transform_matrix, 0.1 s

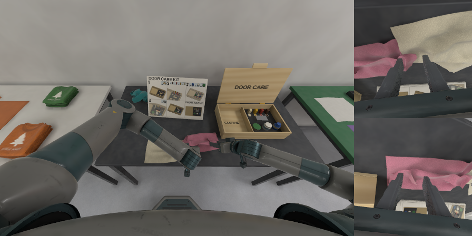R 485 -238 55, 50 31 -81, -25 95 21, 43. L 462 -39 54, 57 6 -82, -11 99 0, 42. Base. Head 0 52. Camera 130 -2 772, 61 0 -79, 0 -100 0
right matrix: -0.828 -0.246 0.505 0.485 -0.093 0.947 0.308 -0.238 -0.554 0.209 -0.806 0.055; gripper: 0.043
left matrix: -0.813 -0.111 0.572 0.462 -0.090 0.994 0.065 -0.039 -0.575 0.001 -0.818 0.054; gripper: 0.042
base: 0.000 0.000 0.000
head: 0.000 0.906

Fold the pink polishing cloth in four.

right matrix: -0.882 -0.201 0.427 0.475 -0.103 0.965 0.242 -0.245 -0.461 0.169 -0.871 0.076
left matrix: -0.866 -0.110 0.488 0.450 -0.093 0.994 0.058 -0.035 -0.492 0.005 -0.871 0.075
